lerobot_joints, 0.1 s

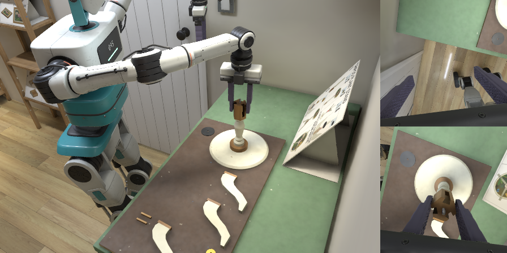R joints 102 3 -105 43 -72 89 138, 603 -68 1011, 0 0 -100, 98 -17 0, 47. L joints -30 135 35 102 127 -80 34, 432 297 1098, 0 0 -100, 0 -100 0, 128. Torso joints 383. Base. Camera 598 -972 1652, -15 77 -62, 99 14 -8
{"right_j1.pos": 101.9, "right_j2.pos": 3.0, "right_j3.pos": -104.8, "right_j4.pos": 42.6, "right_j5.pos": -71.7, "right_j6.pos": 89.4, "right_j7.pos": 138.1, "right_grip.pos": 37, "left_j1.pos": -29.5, "left_j2.pos": 135.4, "left_j3.pos": 35.4, "left_j4.pos": 102.3, "left_j5.pos": 127.2, "left_j6.pos": -79.7, "left_j7.pos": 34.2, "left_grip.pos": 100, "t1.pos": 382.8, "forward.pos": 0.0, "left.pos": 0.0, "turn_left.pos": 0.0}

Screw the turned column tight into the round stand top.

{"right_j1.pos": 102.0, "right_j2.pos": 3.0, "right_j3.pos": -105.2, "right_j4.pos": 42.8, "right_j5.pos": -71.2, "right_j6.pos": 89.2, "right_j7.pos": 147.2, "right_grip.pos": 29, "left_j1.pos": -29.5, "left_j2.pos": 135.4, "left_j3.pos": 35.4, "left_j4.pos": 102.2, "left_j5.pos": 127.2, "left_j6.pos": -79.7, "left_j7.pos": 34.2, "left_grip.pos": 100, "t1.pos": 382.8, "forward.pos": 0.0, "left.pos": 0.1, "turn_left.pos": 0.0}
